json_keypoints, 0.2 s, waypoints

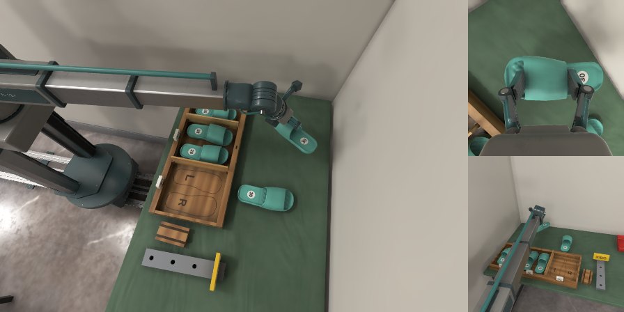R 1060 139 125, 46 31 -83, 78 -59 21, 67. Base. Camera 952 -341 810, -8 41 -91, 98 19 0
{"arm": {"points": [1005.3, 101.3, 224.4, 1026.6, 164.8, 115.7, 1094.2, 113.3, 133.6]}, "base": [0.0, 0.0, 0.000]}

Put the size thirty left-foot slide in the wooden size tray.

{"arm": {"points": [944.6, 84.2, 223.5, 996.3, 124.7, 116.0, 1026.5, 55.7, 132.1]}, "base": [-0.1, 0.0, 0.000]}
